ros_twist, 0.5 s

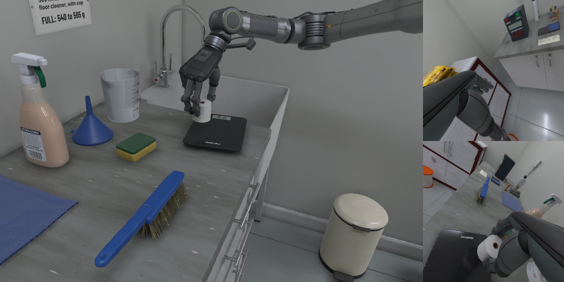R 567 -594 103, 0 -1 -100, 87 49 0, 47, tips 18 23 148, 28 88 149, 7 88 149, -12 51 66, -26 49 61. L 688 495 241, 0 0 -100, -100 0 0, 114, tips 18 13 147, 25 -124 148, 5 -124 149, -15 -125 145, -33 -123 122. Camera 912 176 468, -39 -78 -49, -91 42 5

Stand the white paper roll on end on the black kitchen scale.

right_twist: {linear: {x: -0.069, y: -0.006, z: -0.066}, angular: {x: 0.01, y: -0.01, z: -0.17}}
right_gripper: {position: 0.032}
right_thumb: {thumb_x: 0.000, thumb_y: 0.000, thumb_z: 0.000}
right_index: {index_x: 0.000, index_y: 0.000, index_z: 0.000}
right_middle: {middle_x: 0.000, middle_y: 0.000, middle_z: 0.000}
right_ring: {ring_x: 0.000, ring_y: 0.000, ring_z: 0.000}
right_little: {little_x: 0.000, little_y: 0.000, little_z: 0.000}
left_twist: {linear: {x: 0.000, y: 0.000, z: 0.000}, angular: {x: 0.00, y: 0.00, z: 0.00}}
left_gripper: {position: 0.114}
left_thumb: {thumb_x: 0.000, thumb_y: 0.000, thumb_z: 0.000}
left_index: {index_x: 0.000, index_y: 0.000, index_z: 0.000}
left_middle: {middle_x: 0.000, middle_y: 0.000, middle_z: 0.000}
left_ring: {ring_x: 0.000, ring_y: 0.000, ring_z: 0.000}
left_little: {little_x: 0.000, little_y: 0.000, little_z: 0.000}
